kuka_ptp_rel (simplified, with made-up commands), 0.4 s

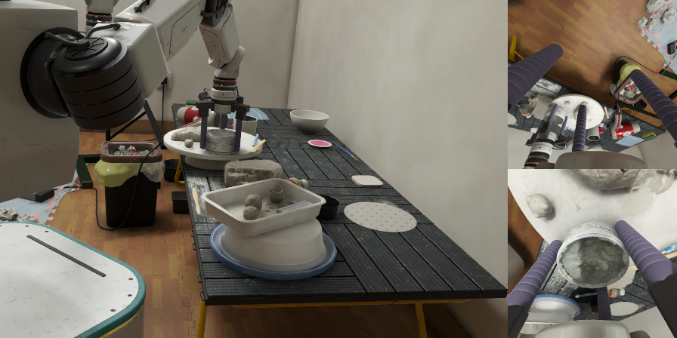R joints 116 -15 19 54 7 -72 103, 726 25 89, 0 0 -100, 82 57 0, 92. L joints 141 57 47 120 84 96 -158, 494 257 231, 0 0 -100, 0 100 0, 116. Torso joints 212. Camera -447 -851 529, 79 51 -33, 57 -82 9

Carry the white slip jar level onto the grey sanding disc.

R: PTP_REL {A1 -0.05, A2 -0.11, A3 -0.03, A4 -0.09, A5 0.08, A6 -0.19, A7 0.13}
R: GRIP(84.2)
